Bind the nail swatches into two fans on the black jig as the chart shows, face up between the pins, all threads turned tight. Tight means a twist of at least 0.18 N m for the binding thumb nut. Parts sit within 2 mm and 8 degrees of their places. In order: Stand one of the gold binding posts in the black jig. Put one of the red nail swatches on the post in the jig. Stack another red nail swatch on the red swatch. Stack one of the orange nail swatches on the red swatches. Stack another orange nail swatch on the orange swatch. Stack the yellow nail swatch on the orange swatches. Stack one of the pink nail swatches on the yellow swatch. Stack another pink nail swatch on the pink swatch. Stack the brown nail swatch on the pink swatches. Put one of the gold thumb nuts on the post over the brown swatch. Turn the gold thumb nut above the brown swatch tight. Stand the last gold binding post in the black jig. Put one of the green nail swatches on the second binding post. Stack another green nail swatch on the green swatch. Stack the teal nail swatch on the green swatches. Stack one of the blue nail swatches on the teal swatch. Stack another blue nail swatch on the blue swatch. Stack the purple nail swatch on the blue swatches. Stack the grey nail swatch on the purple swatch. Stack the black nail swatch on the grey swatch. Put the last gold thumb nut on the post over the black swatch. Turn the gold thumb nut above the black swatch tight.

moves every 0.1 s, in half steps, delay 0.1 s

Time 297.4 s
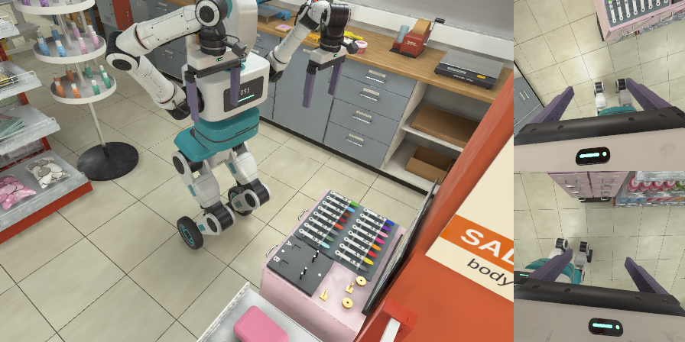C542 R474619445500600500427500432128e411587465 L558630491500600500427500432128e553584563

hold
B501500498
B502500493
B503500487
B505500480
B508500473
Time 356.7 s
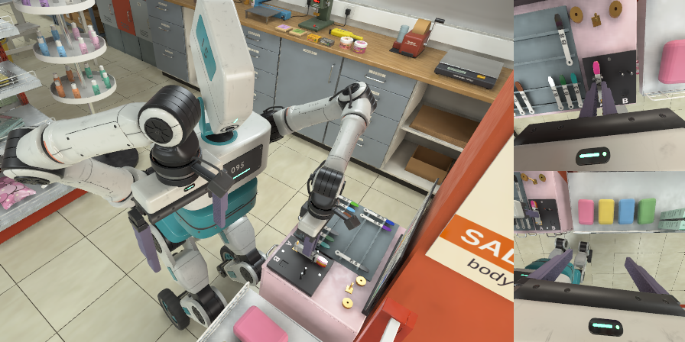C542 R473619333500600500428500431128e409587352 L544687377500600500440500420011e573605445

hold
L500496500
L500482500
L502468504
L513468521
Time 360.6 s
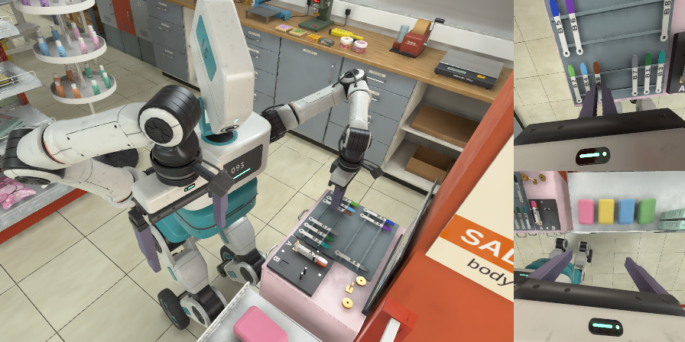C542 R473619333500600500428500431128e409587352 L572687422500600500440500420011e586617495

L462464433e484450429
L455478425e485458419
L451490421e485468415
L451496419e481474415
L451498419e477480414
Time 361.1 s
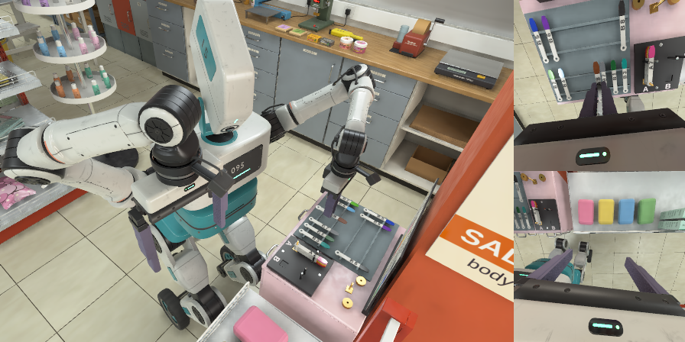C542 R473619333500600500428500431128e410587352 L561679404500600501440501420011e581605475

L451498421e473486418
L453500423e471492420
L456502427e471496426
L465508444
L476514460
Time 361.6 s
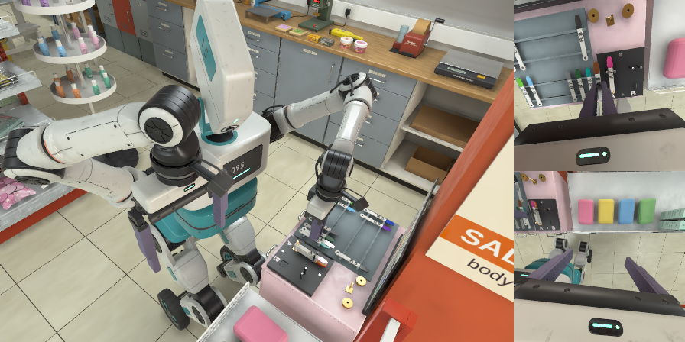C542 R473619333500600500428500431128e409587352 L547679382500600501440501420011e573601451

L489514479
L498510494
hold
L500502502
hold
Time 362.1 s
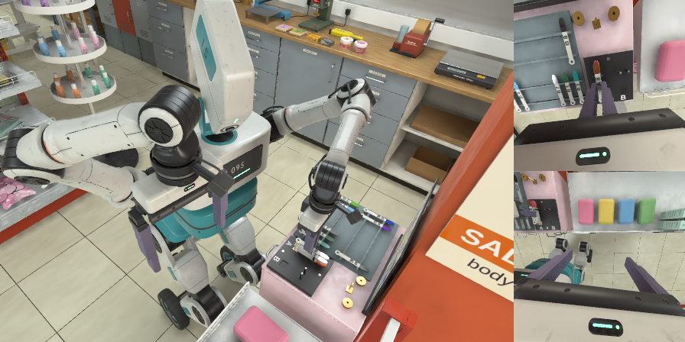C542 R473619333500600500428500431128e409587352 L544681377500600500440500420011e572603446

hold
L500506500
L500512500
L500516500
L500516500
L500514500
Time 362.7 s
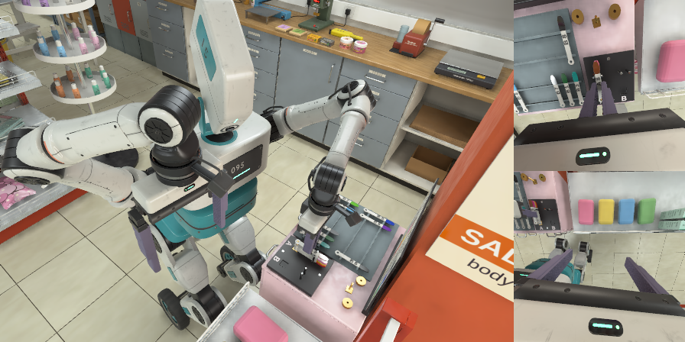C542 R473619333500600500428500431128e409587352 L544684377500600500440500420011e572604445

L500510500500500500510
hold
hold
hold
hold
